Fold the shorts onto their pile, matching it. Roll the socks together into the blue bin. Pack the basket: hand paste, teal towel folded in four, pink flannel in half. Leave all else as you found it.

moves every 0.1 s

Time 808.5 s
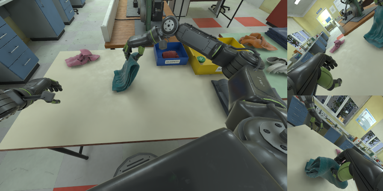C554 R481587369468595503406468508009t514537623i521561625m504562625r487559622l473560610e581564327 L403597320495597525521526406040t515481624i521426626m504426625r487425622l473424609e366556222 E478554

R495477499500500498500r500498500
R496479498t503516494m501495498
R496479498500500498500i499490497
R496479499
R496480499500500498500e493488504
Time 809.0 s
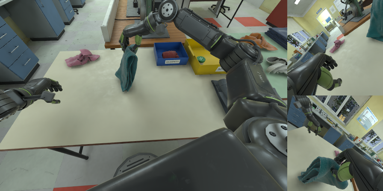C554 R478575368471596503405470508009t514537623i521561625m504561625r487558622l473559610e576558330 L403597320495597525521526406040t515481624i521426626m504426625r487425622l473424609e366556222 E478554

R497480499l500499500e493487504
R497480499500500499500e494489503
R497482498500500499500e494489503
R498483498500500498500e493489503
R498484499
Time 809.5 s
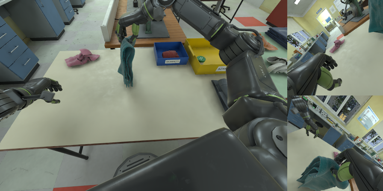C554 R477566368474596503404473509009t514537623i521561625m504561625r487558622l473558610e573551331 L403597320495597525521526406040t515481624i521426626m504426625r487425622l473424609e366555222 E478554

R499490499
hold
hold
hold
hold
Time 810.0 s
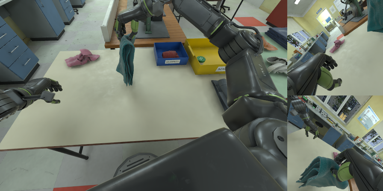C554 R476564368474596503404474509009t514536623i521561625m504561625r487558622l473558610e572551332 L403597320495597525521526406040t515481624i521426626m504426625r487425622l473424609e366556222 E478554

hold
R501499499
hold
hold
hold
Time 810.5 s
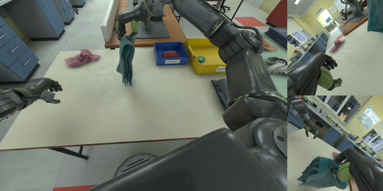C554 R476564368474596503404474509009t514536623i521561625m504561625r487558622l473558610e572551332 L403597320495597525521526406040t515481624i521426626m504426625r487425622l473424609e366556222 E478554

hold
hold
hold
hold
hold
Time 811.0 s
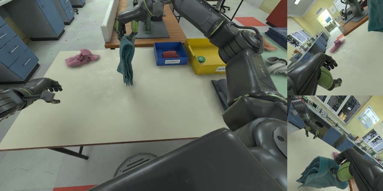C554 R476564368474596503404474509009t514536623i521561625m504561625r487558622l473558610e572551332 L403597320495597525521526406040t515481624i521426626m504426625r487425622l473424609e366556222 E478554

hold
hold
hold
hold
hold
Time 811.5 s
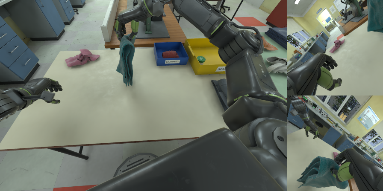C554 R476564368474596503404474509009t514536623i521561625m504561625r487558622l473558610e572551332 L403597320495597525521526406040t515481624i521426626m504426625r487425622l473424609e366556222 E478554

hold
hold
hold
hold
hold
hold
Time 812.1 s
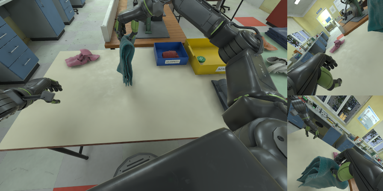C554 R476564368474596503404474509009t514537623i521561625m504561625r487558622l473558610e572551332 L403597320495597525521526406040t515481624i521426626m504426625r487425622l473424609e366556222 E478554

hold
R503490503
R506482507501501499500
R507477509502502499500
R508477511
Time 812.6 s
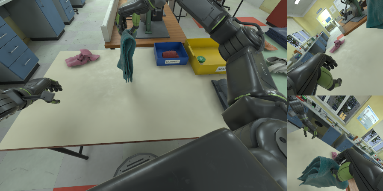C554 R478558371475597504404474510009t514536623i521561625m504561625r487558622l473558610e571548332 L403597320495597525521526406040t515481624i521426626m504426625r487425622l473424609e366556222 E478554

R510478513502502500500
R511479514
R512482515502502500500
R512484516502502500500
R514487517502502499500
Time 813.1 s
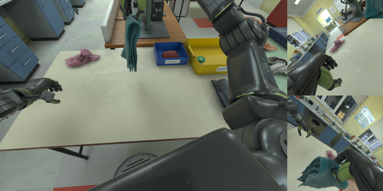C554 R484548380475596508404474512009t514536623i521561625m504561625r487558622l473558610e569543332 L403597320495597525521526406040t515481624i521426626m504426625r487425622l473424609e366556222 E478554

R514489517502502499500
R515491517502502500500
R516492518502502500500
R517493519503502500500
R517494518
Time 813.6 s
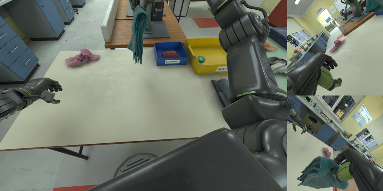C554 R492544390476596512404474514009t514536623i521561625m504561625r487558622l473558610e567540333 L404597320495597525521526406040t515481624i521426626m504426625r487425622l473424609e366556222 E478554

R516496517502502499500
R514497515
R508498508
R503498501
hold
